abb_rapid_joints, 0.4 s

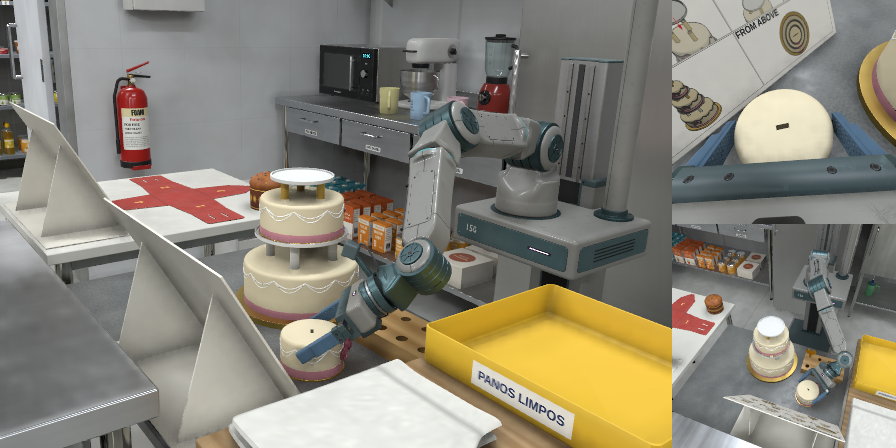R joints -9 75 34 58 82 -68 115, 796 158 51, 58 -54 -61, -68 -74 0, 110. Torso joints 512. Base. Camera 1372 990 557, -57 -77 -29, -81 59 2
MoveAbsJ [-9.2,74.7,34.1,58.4,81.6,-68.4,115.2], vmax, fine, tool0;
g_MoveTo 110.0;
Set_torso [511.8];
Set_base [0.0,0.0,0.0];

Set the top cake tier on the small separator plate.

MoveAbsJ [-9.7,76.4,33.6,57.3,80.9,-67.7,116.0], vmax, fine, tool0;
Set_base [-0.1,0.0,0.0];
